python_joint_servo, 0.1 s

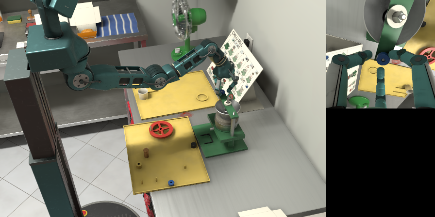R joints -13 63 51 -17 -77 -156, 709 112 235, 0 -1 -100, -98 22 0, 40, tips 0 -28 152, 24 14 152, -24 14 152. Torso joints 733. Base. Camera 188 -1267 1356, 13 75 -64, 98 -20 -4
arm.servo_j([-0.222, 1.098, 0.883, -0.291, -1.342, -2.726])
arm.gripper.move(0.040)
arm.move_thumb(0.000, -0.028, 0.152)
arm.move_index(0.024, 0.014, 0.152)
arm.move_middle(-0.024, 0.014, 0.152)
torso.move(0.733)
base.move(0.000, 0.000, 0.000)

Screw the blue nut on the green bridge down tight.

arm.servo_j([-0.225, 1.097, 0.883, -0.294, -1.341, -2.724])
arm.gripper.move(0.039)
